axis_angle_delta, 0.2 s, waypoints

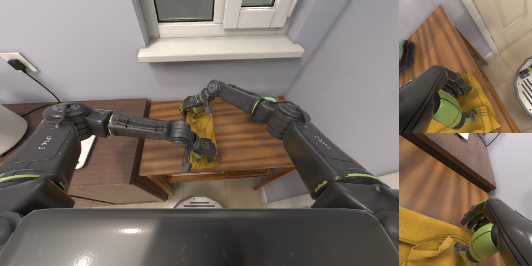R 559 53 33, 2 10 -99, 14 98 10, 34, tips 15 22 124, 21 71 125, 4 72 125, -13 72 122, -27 74 109. L 317 -19 28, 1 13 -99, -9 99 13, 34, tips 15 -22 124, 21 -71 126, 4 -71 126, -12 -72 121, -28 -74 109. Base. Head 0 57. Camera 94 0 597, 54 0 -84, 0 -100 0

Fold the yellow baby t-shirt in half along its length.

right position: -0.6 1.5 0.0; rotation: 0.59 0.02 0.80 2.5; gripper: 3.4; thumb: 0.0 0.0 0.0; index: 0.0 -0.1 0.0; middle: 0.0 0.0 0.0; ring: 0.0 0.0 0.0; little: 0.0 0.0 0.0
left position: -0.1 1.2 0.0; rotation: 0.94 0.35 0.00 1.6; gripper: 3.4; thumb: 0.0 0.1 0.0; index: 0.0 0.0 0.0; middle: 0.0 0.0 0.0; ring: 0.0 0.0 0.0; little: 0.0 0.0 0.0
base: 0.0 0.0 0.0
